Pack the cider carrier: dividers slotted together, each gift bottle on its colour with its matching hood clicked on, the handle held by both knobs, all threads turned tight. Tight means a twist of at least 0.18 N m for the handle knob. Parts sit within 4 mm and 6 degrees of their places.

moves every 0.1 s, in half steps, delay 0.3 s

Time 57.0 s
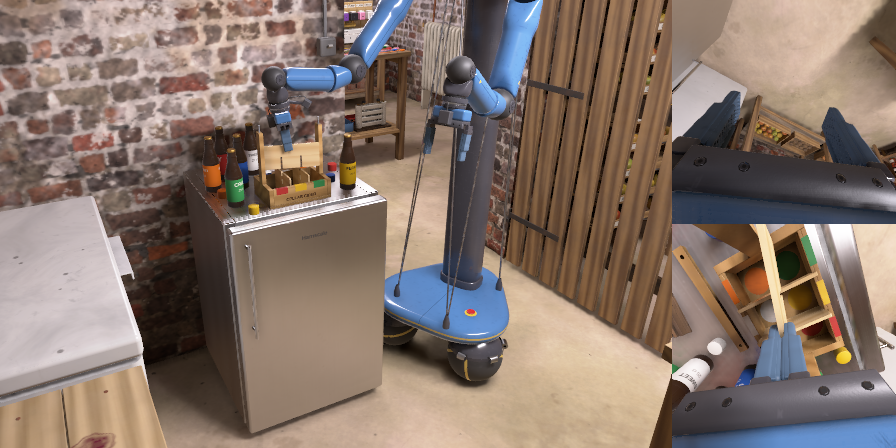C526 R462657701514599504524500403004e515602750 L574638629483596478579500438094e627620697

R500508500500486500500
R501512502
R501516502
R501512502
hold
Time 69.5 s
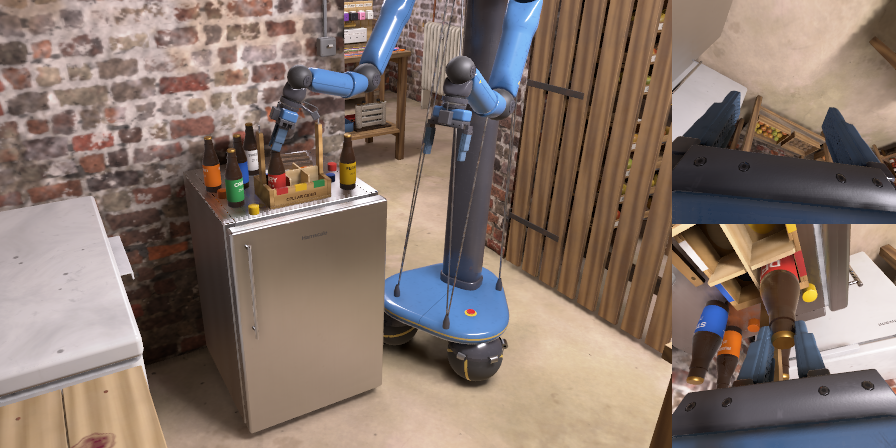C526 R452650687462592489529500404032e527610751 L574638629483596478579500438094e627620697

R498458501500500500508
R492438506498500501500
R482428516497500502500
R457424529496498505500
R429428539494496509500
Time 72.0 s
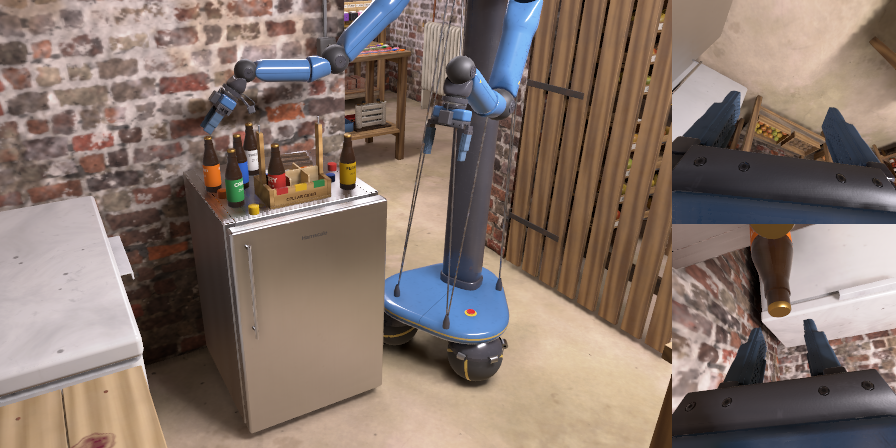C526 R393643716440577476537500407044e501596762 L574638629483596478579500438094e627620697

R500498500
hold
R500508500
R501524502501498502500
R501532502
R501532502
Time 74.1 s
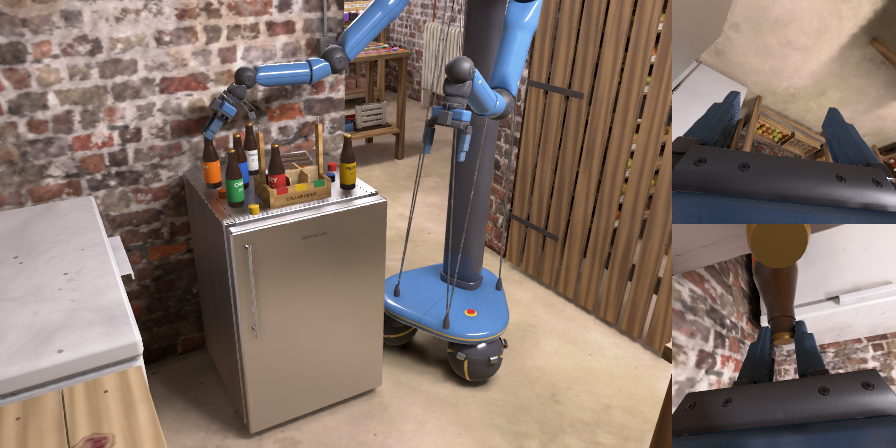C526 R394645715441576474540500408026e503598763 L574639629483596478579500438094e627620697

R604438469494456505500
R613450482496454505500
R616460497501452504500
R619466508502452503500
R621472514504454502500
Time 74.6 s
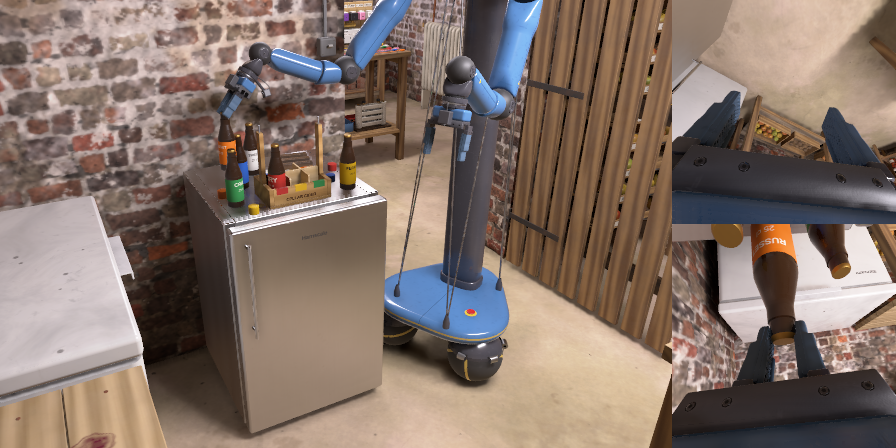C526 R416626706452573451568495427026e515609768 L574638629483596478579500438094e627620697

R623480520504454502500
R624486524504454502500
R620498527504454502500
R615510526504456502500
R594524524503464500500
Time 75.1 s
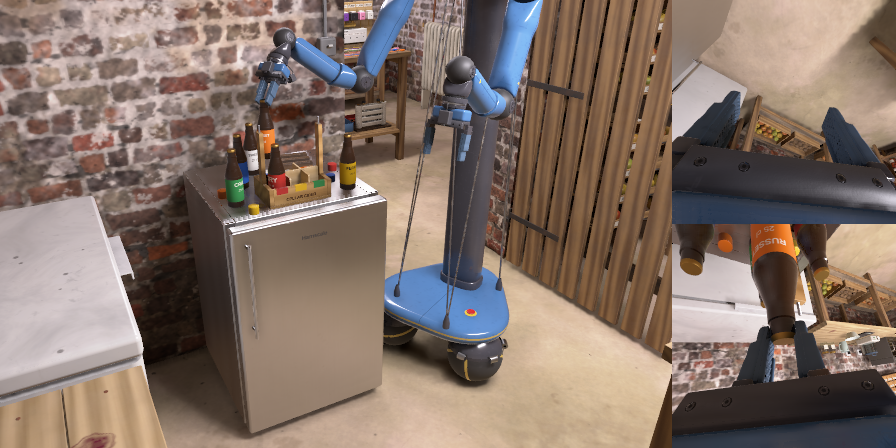C526 R450619709476574438593498463026e527618774 L574638629483596478579500438094e627620697

R562534517501476502500
R533530508500486500500
R514514502
hold
hold
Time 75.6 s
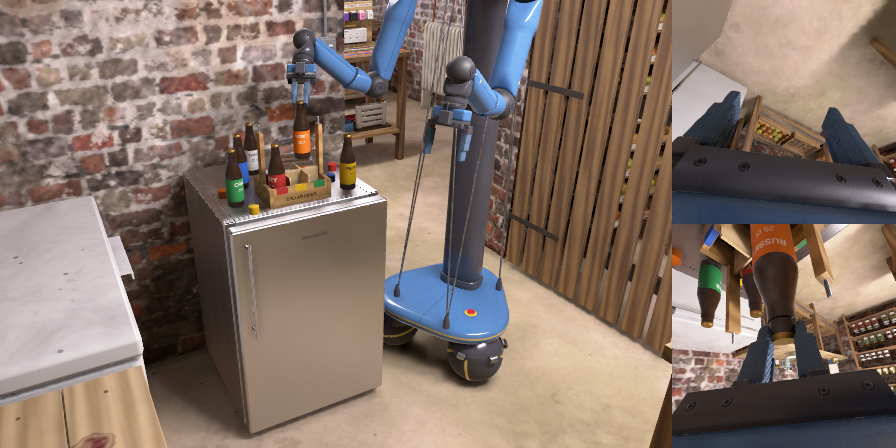C526 R474625715495576436600501494026e539623780 L574638629483596478579500438094e627620697

R501496502
hold
hold
R502494503
hold
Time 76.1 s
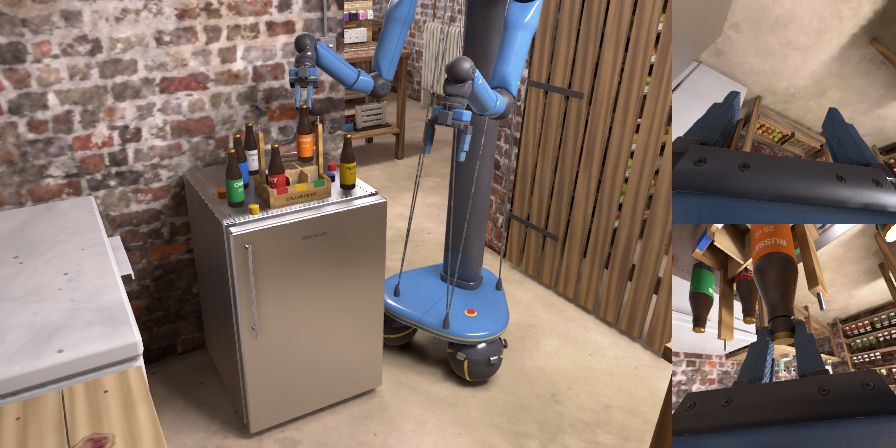C526 R475626715497576436600500495026e539623780 L574638629483596478579500438094e627620697

hold
hold
R502504499
R502510499
R500514500
R500514500
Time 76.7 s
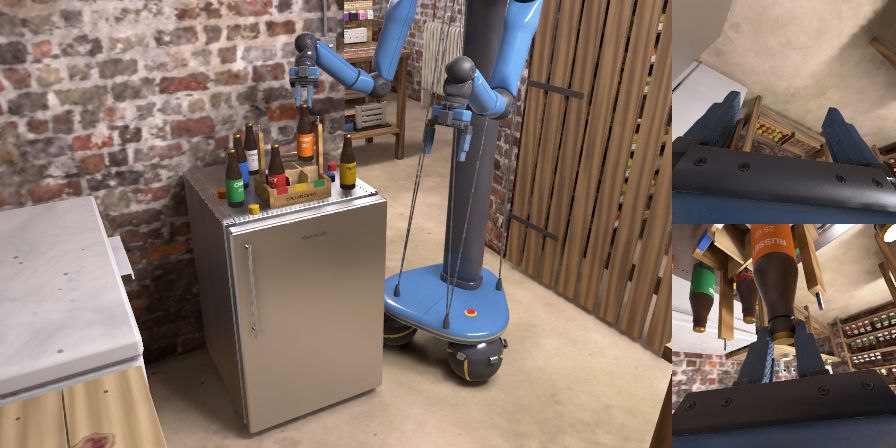C526 R475626715497576436600500495026e539623780 L574638629483596478579500438094e627620697

R500514500
R501514502
R501508502
R501500502
hold
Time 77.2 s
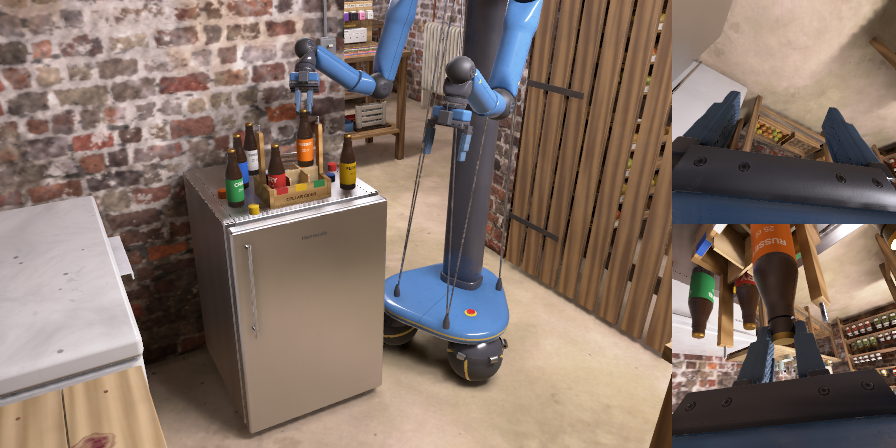C526 R474631715497576435600500495026e542623781 L574638629483596478579500438094e627620697

hold
R501518502
R501542502
R501552502
R501548502
R501542502
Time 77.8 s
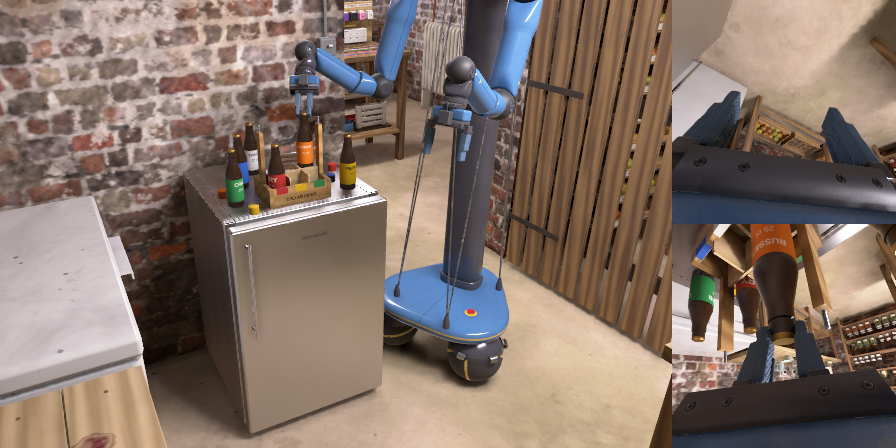C526 R474633715497576435600500495026e543624781 L574638629483596478579500438094e627620697

R501534502
R501522502
R501512502
R501504502
R503500500500500500510
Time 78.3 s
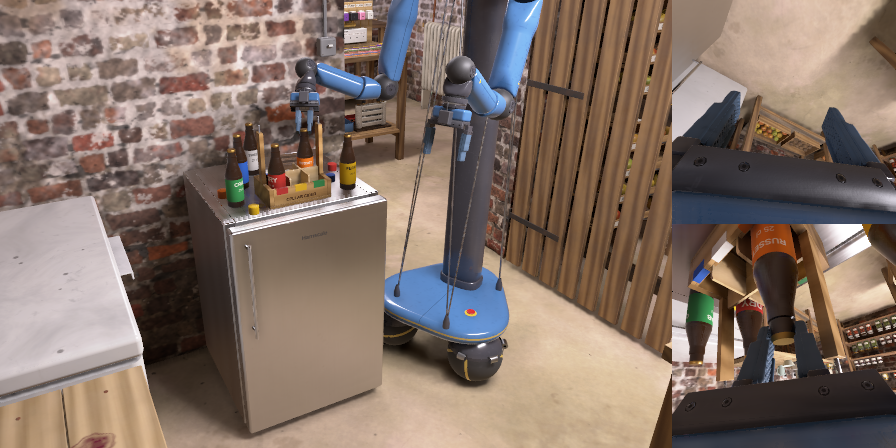C526 R474647715497576435600500495026e547625783 L574638629483596478579500438094e627620697

hold
hold
R501500502
R501498502
R500484500
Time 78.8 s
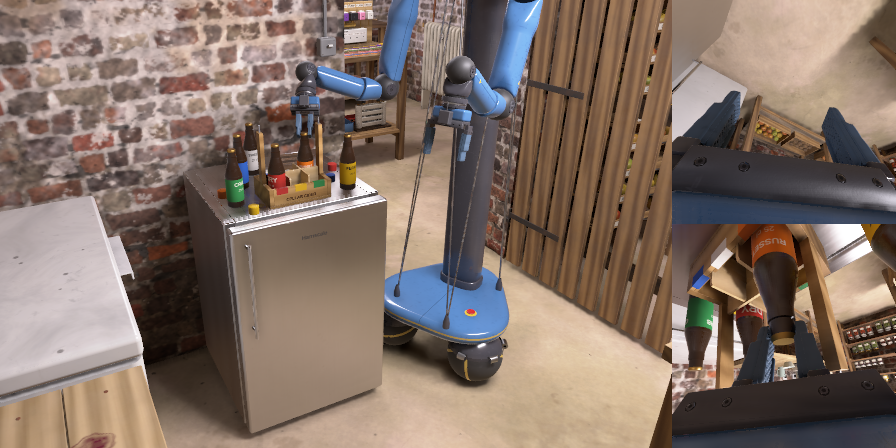C526 R474649715497576436600500495036e547625783 L574638629483596478579500438094e627620697

R501466502
R502454506501502502500
R504448512503504500508
R514444522508512497500
R528442532512520496500
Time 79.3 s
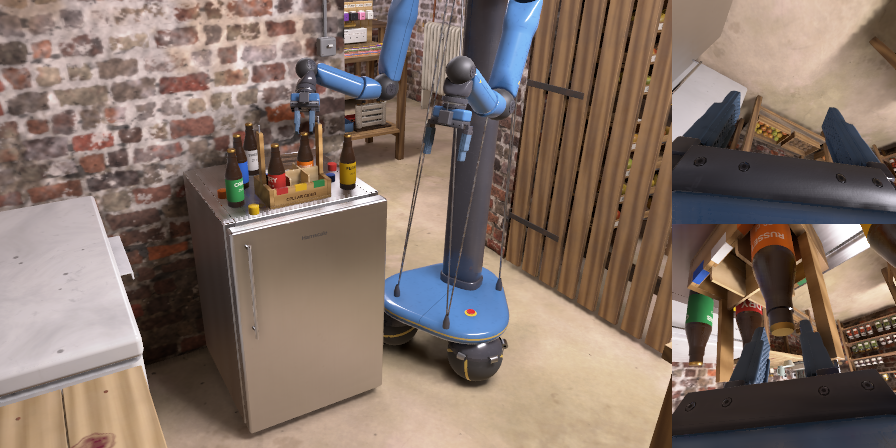C526 R475644715496576436600500495036e546625783 L574638629483596478579500438094e627620697

R556458523515530494500
R583482509520538493500
R598504496521538492500
R597522487520534493500
R584538484518530494500
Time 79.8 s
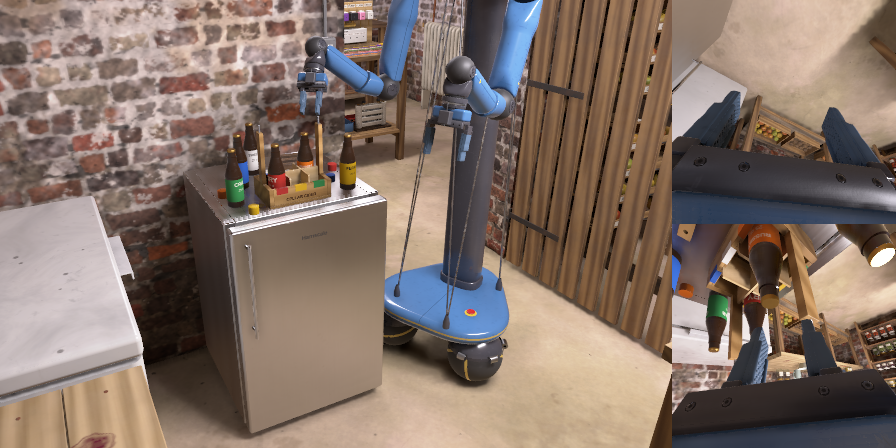C526 R484631721487583446597498475044e553626784 L574638629483596478579500438094e627620697

R571546486514526495500
R550546491508518497500
R528540495503510498500
R513522498
R504508499502500499500
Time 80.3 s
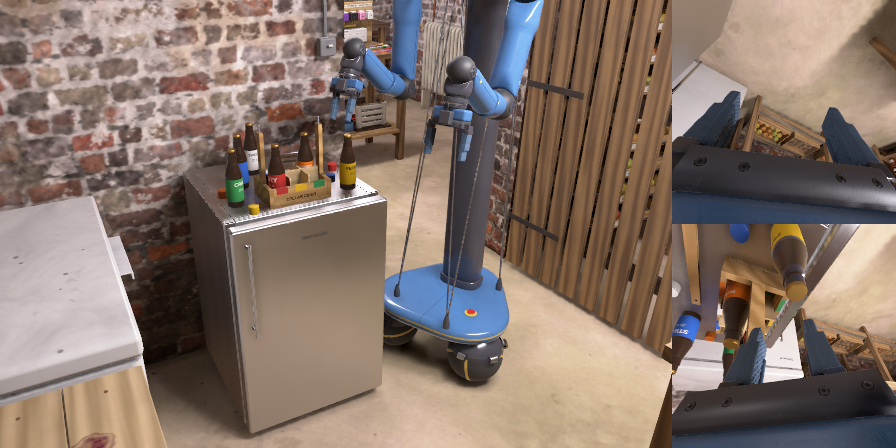C526 R507639717478591466585501447044e564627791 L574638629483596478579500438094e627620697

hold
hold
hold
hold
R498498501
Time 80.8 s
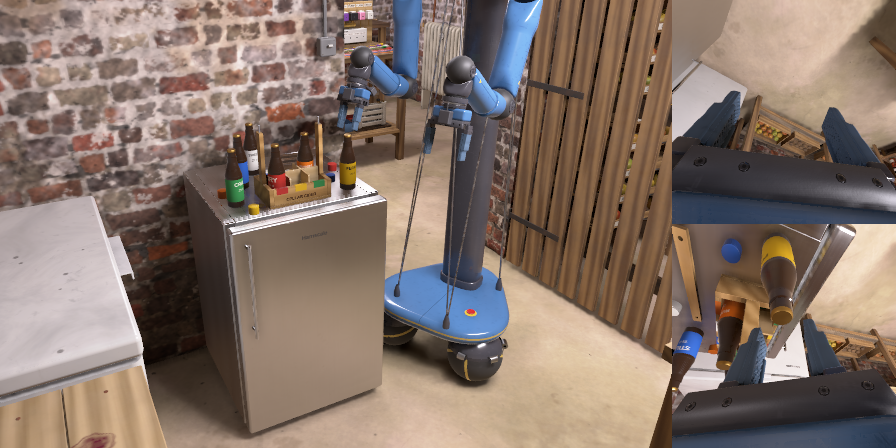C526 R510644717478592468583501445044e565626793 L574638629483596478579500438094e627620697

R497500500
hold
hold
hold
R501516502499500498500
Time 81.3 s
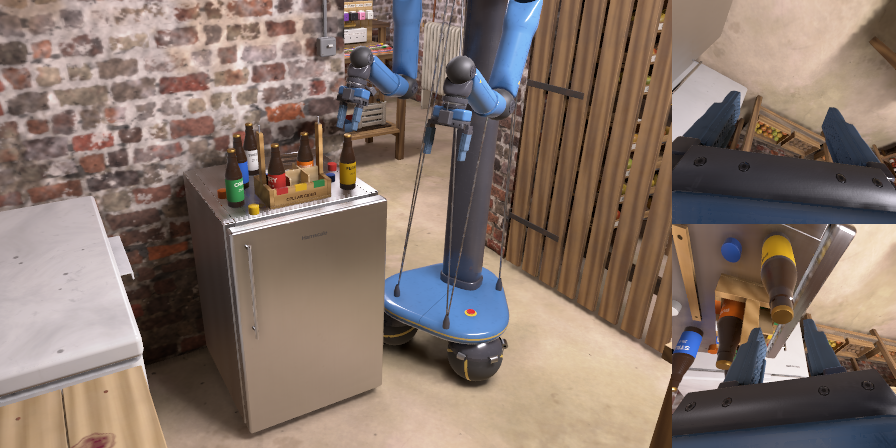C526 R510644716478592468583501445044e565626792 L574638629483596478579500438094e627620697

R502532503
R502534503
R503528500
R502520499
R500512500
hold
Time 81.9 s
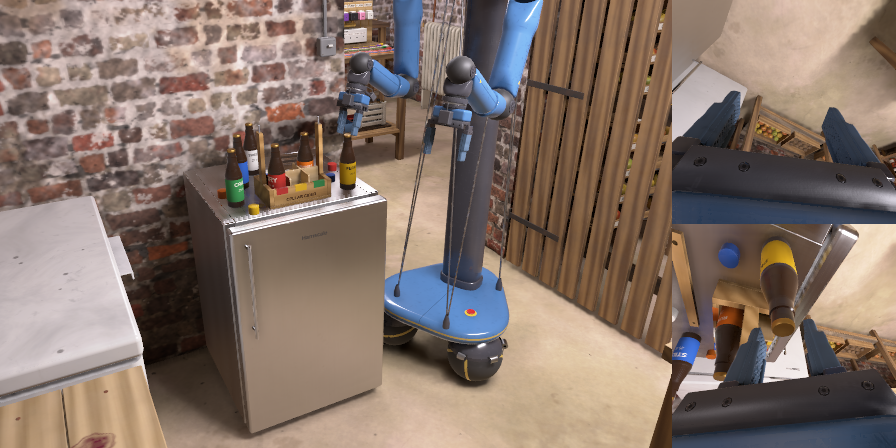C526 R510650717479592467583500445044e567626795 L574638629483596478579500438094e627620697

hold
R500500500500500500460
R500500500500500500460
R500498500500500500460
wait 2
R500500500
hold
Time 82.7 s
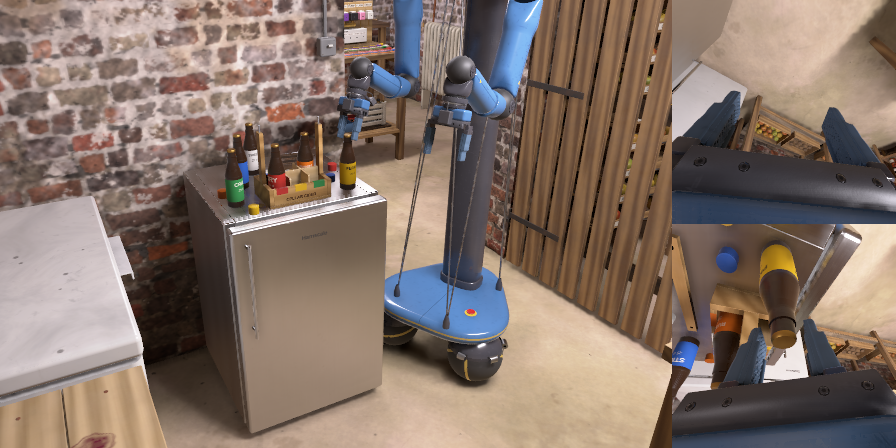C526 R510652717479592467583500445044e568626796 L574638629483596478579500438094e627620697

R500500500500500500464
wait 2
R500496500
R500484500
R499466498
R492446489497502500500
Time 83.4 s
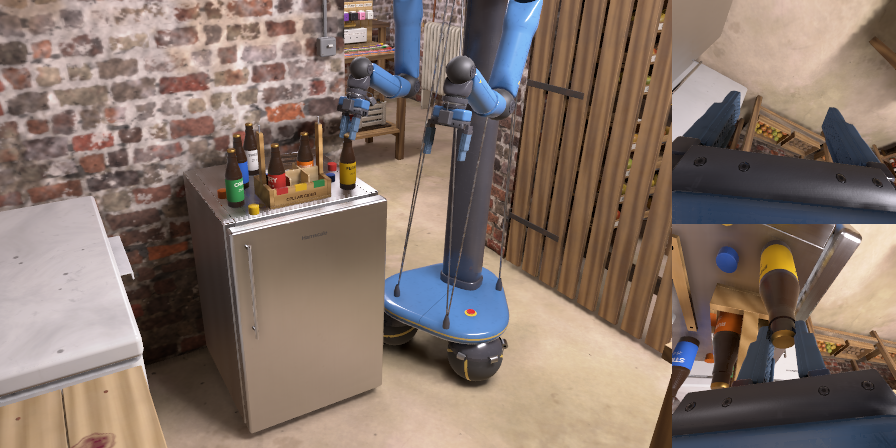C526 R510653717479592467583500445027e568626796 L574638629483596478579500438094e627620697

R482432476497506500500
R466426456496512498500
R451428439493518497500
R436436435494522499500
R425444441497524500500
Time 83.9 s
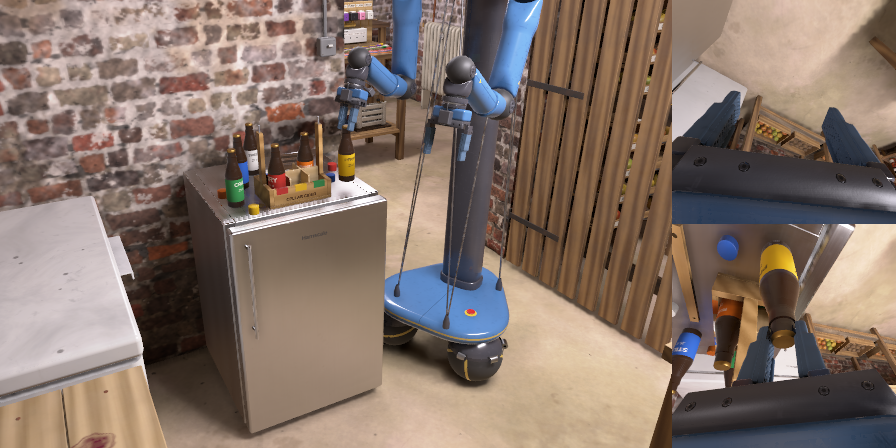C526 R508642714479592468582499443027e563627789 L574638629483596478579500438094e627620697

R413452452498526501500
R407458464500526503500
R404472476502526503500
R407488483504524502500
R430508492504518502500
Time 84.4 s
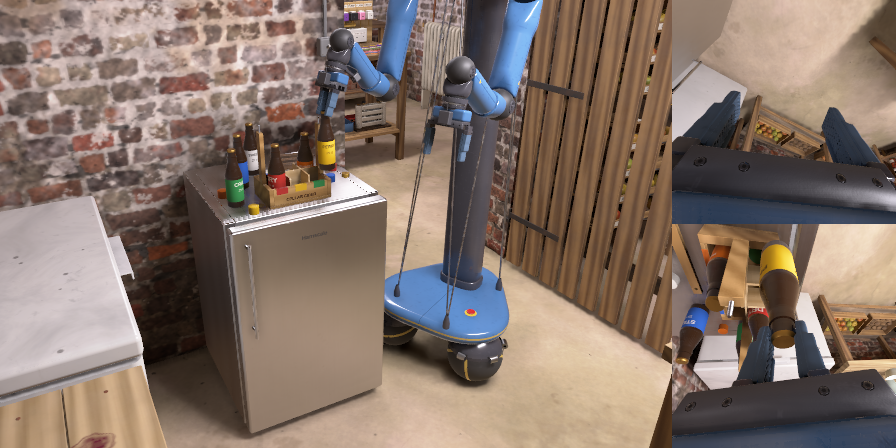C526 R486625697473592471567496425027e540619762 L574639629483596478579500438094e627620697

R456520497502512503500
R481516501
hold
hold
R504496502500500500500
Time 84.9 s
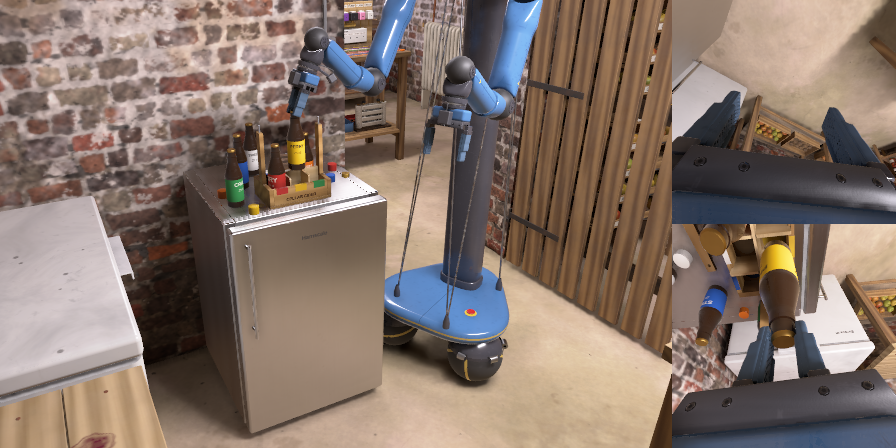C526 R466626693467592479553500415027e532614756 L574639629483596478579500438094e627620697

R501498502
R501506502
R504514502
R506520501
R504522502
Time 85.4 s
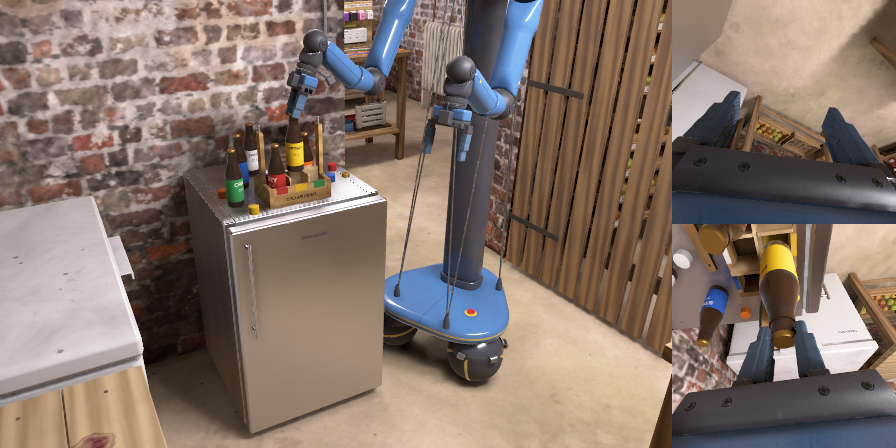C526 R466627694467592479553500415027e532614756 L574638629483596478579500438094e627620697

R502512503
R501500502
hold
hold
R503518500
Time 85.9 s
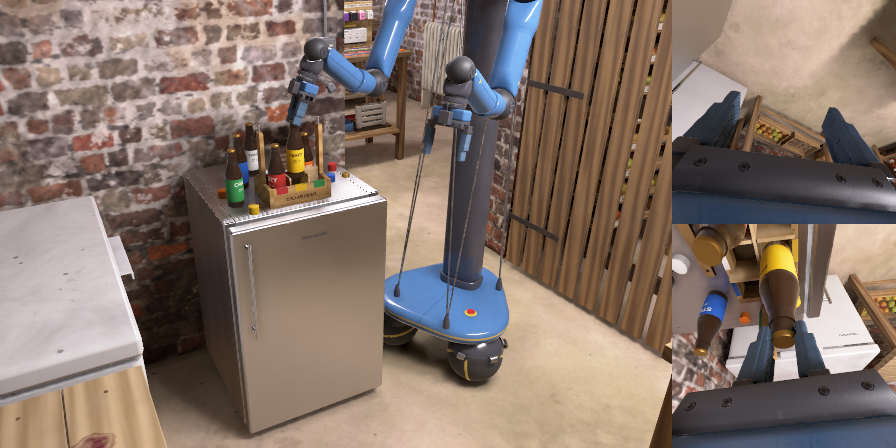C526 R467632694467592479553500415027e534616758 L574638629483596478579500438094e627620697

R503540500
R501552502
R501550502
R501544502
R501534502
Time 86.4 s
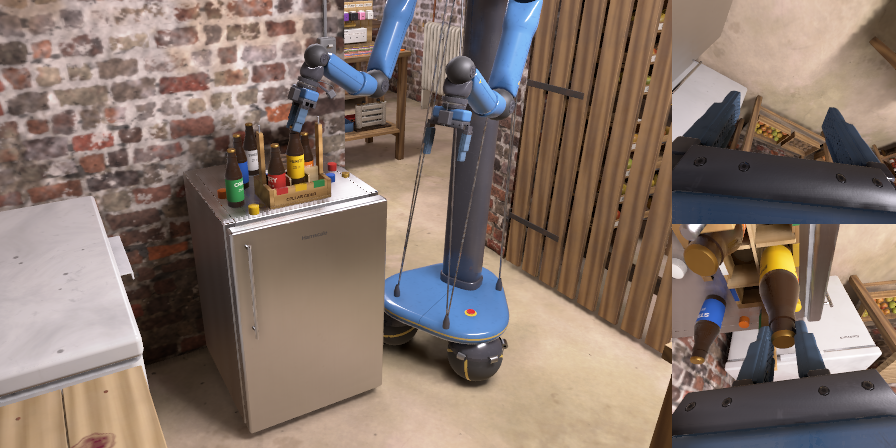C526 R467640694467592479553500415027e536617761 L574638629483596478579500438094e627620697

R501520502
R503512500
hold
R501500502502500499510
hold
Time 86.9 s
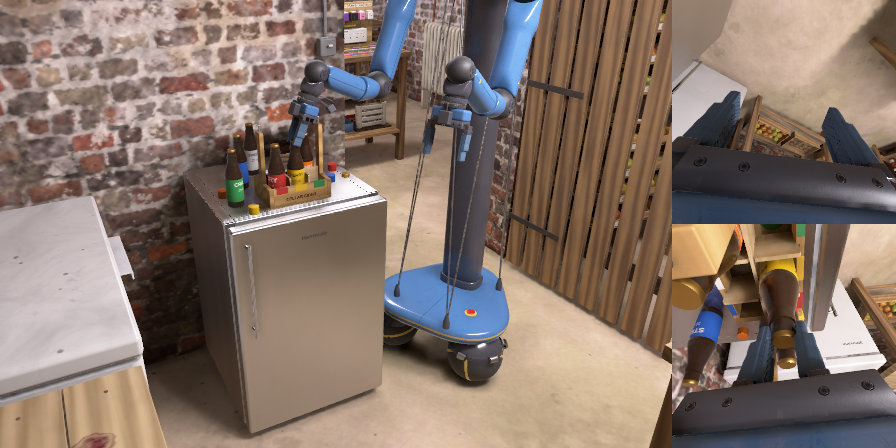C526 R467649694467592479553500415027e538619763 L574638629483596478579500438094e627620697

R501498502500500500500
hold
R501496502
R500480500
R498460501500500500507
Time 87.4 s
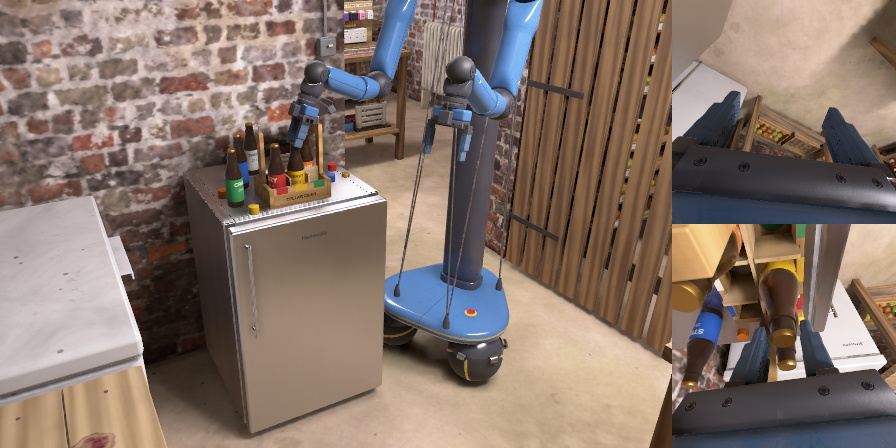C526 R467650694467592479553500415037e538618763 L574638629483596478579500438094e627620697

R485446506
R466440517
R437448533
R414462545
R400478553
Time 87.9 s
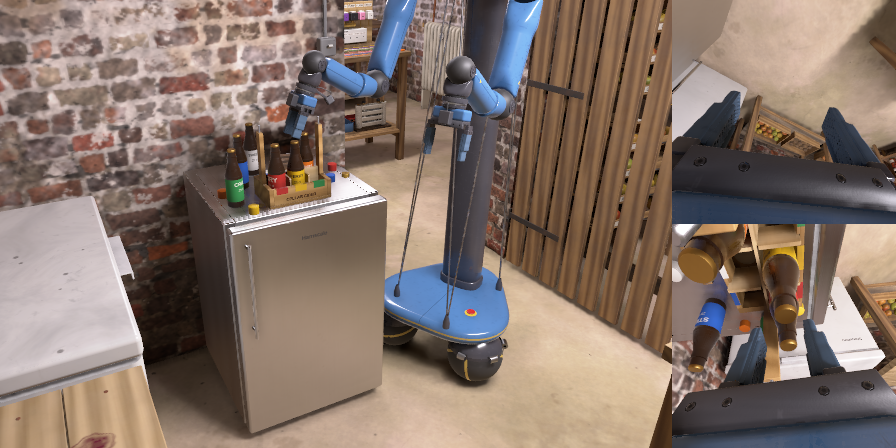C526 R463638696467592479553500415044e534616760 L574638629483596478579500438094e627620697

R397490555
R398502554
R401510554
R408522554
R418534547
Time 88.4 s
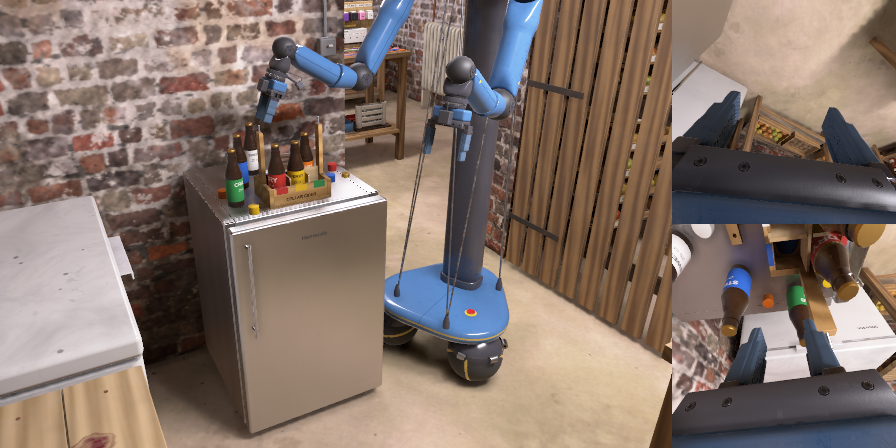C526 R439633708467592479553499415044e521611761 L574638629483596478579500438094e627620697

R441540535
R466540522
R486524508
R498506501
hold
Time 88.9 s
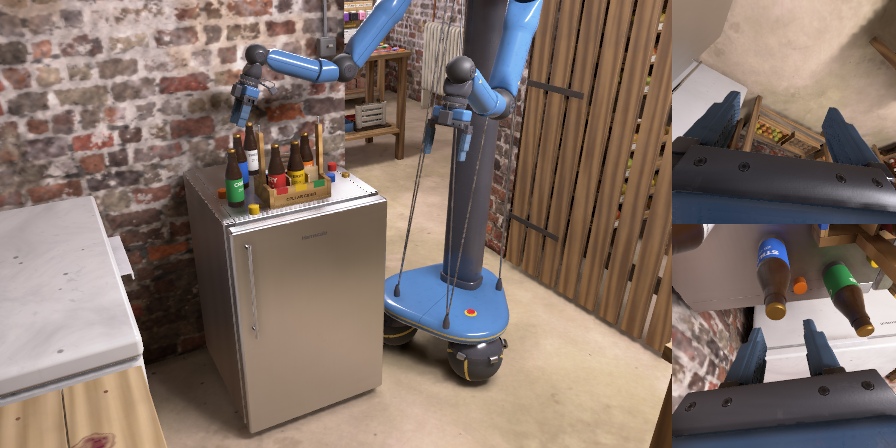C526 R417643721467592479553499415044e508604765 L574638629483596478579500438094e627620697

R503500500
R500500500502500499500
R500500500
R500510500
R500526500
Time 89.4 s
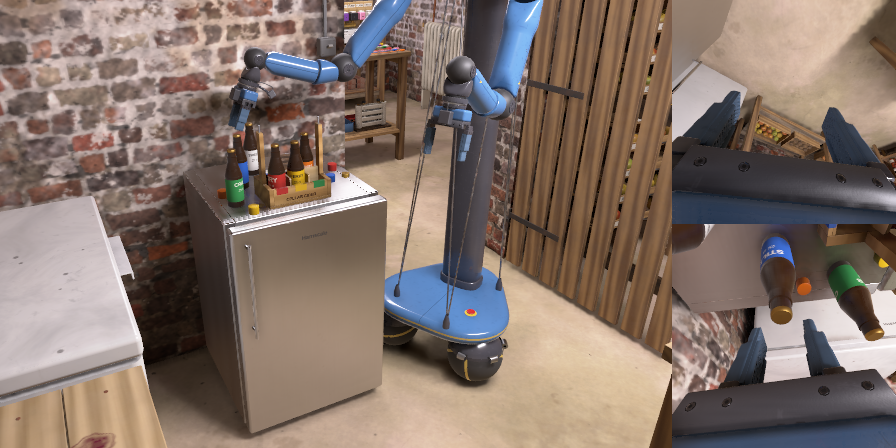C526 R417644721467592480553500415044e508603765 L574638629483596478579500438094e627620697

R500534500
R500534500
R500526500
R500516500
R500508500
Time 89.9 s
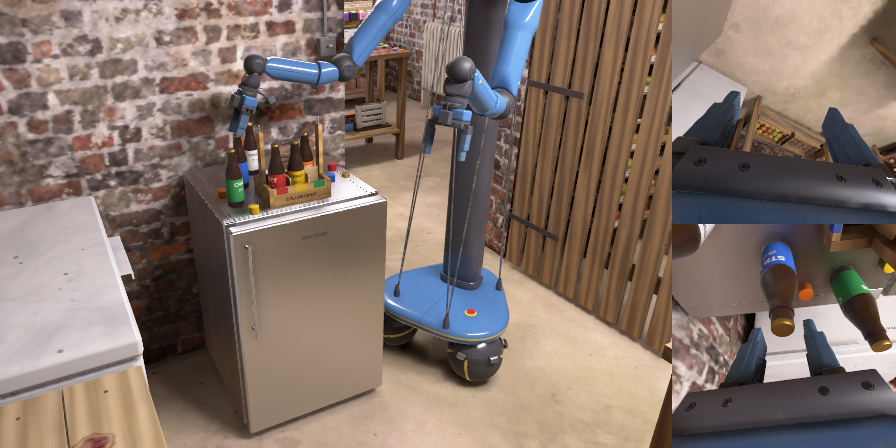C526 R417650721468592480553500415044e508604766 L574638629483596478579500438094e627620697

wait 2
R500498500500500500460
R501498502500500500460
R501498502500500500460
R500500500
R498500501500500500470
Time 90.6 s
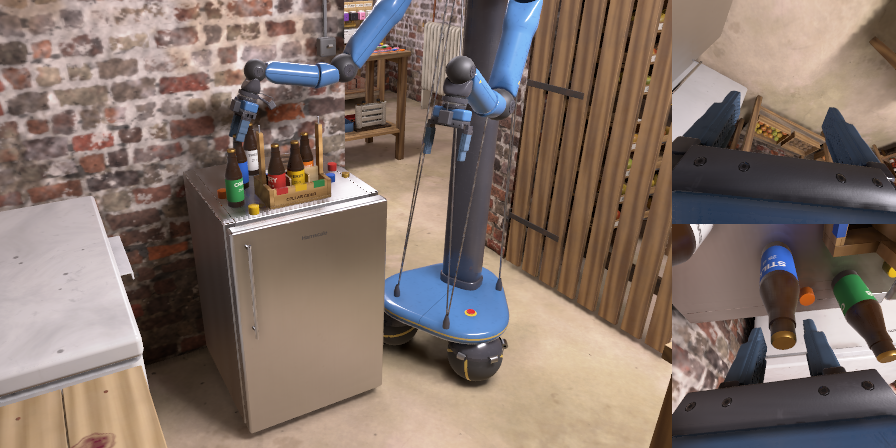C526 R417653721468592480553500415044e509604766 L574638629483596478579500438094e627620697

hold
R500498500
R500484500
R502468499
R507448493
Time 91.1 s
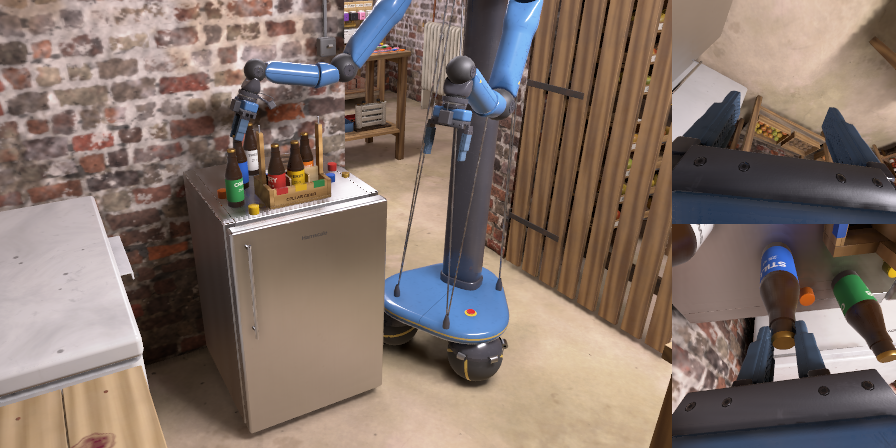C526 R417653721468592480553500415027e508604766 L574638629483596478579500438094e627620697

R521434488
R540424476501500502500
R556424465
R566430455
R573438450500500500500
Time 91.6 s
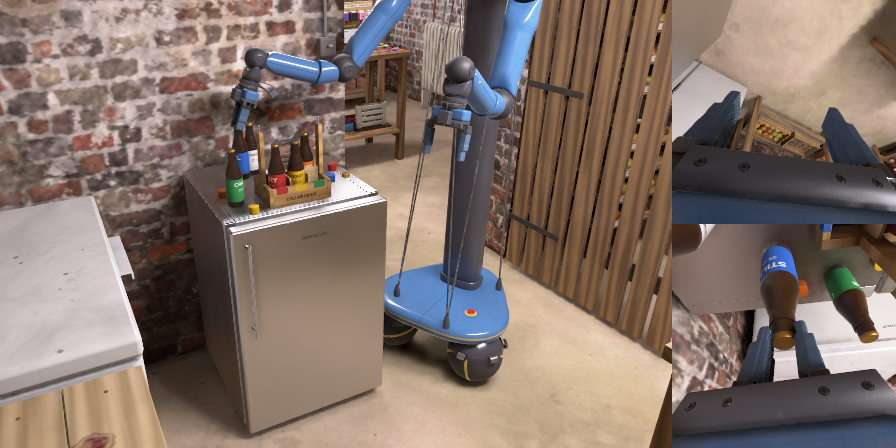C526 R421639719468593481553501415027e510604764 L574638629483596478579500438094e627620697

R574452449
R570468450
R554492459498500501500
R538508470497500502500
R519510486
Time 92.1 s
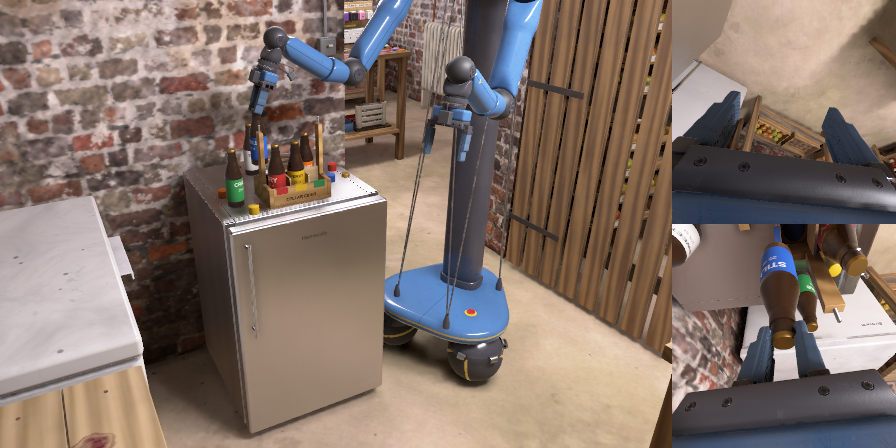C526 R440625705468593482552501415027e517607757 L574639629483596478579500438094e627620697

hold
R500496500
hold
hold
hold
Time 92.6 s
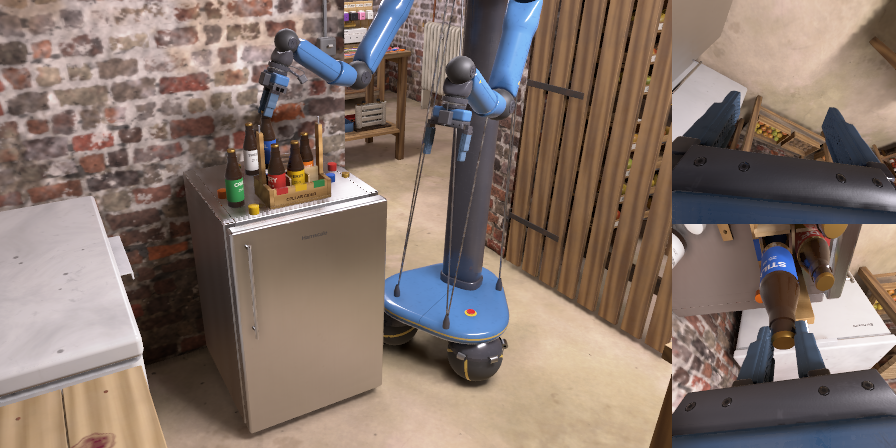C526 R444627701467592480552500415027e520608757 L574638629483596478579500438094e627620697

hold
R504494502
hold
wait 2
R503504500
R504510502
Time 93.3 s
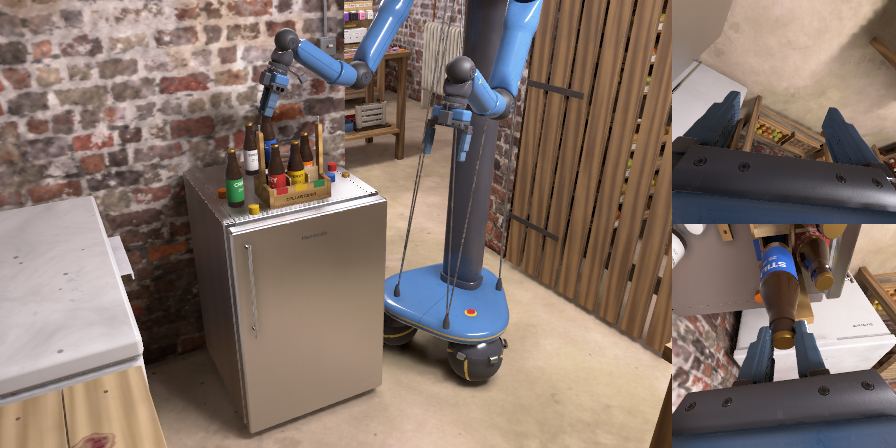C526 R445627701467592480552500415027e520608756 L574638629483596478579500438094e627620697

R505512504
R502512503
R501514502
R501514502
R501508502
